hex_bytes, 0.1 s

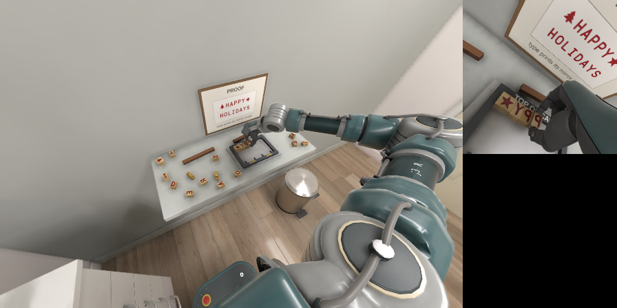R 82 498 491, 0 100 1, -46 -1 89, 11, tips 15 29 124, 16 65 125, 7 45 63, -10 42 56, -22 41 51. Camera 1383, 0 77 64, 100 0 0

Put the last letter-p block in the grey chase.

80680580E800800800FFF800800800800800800800800800800800800800800800
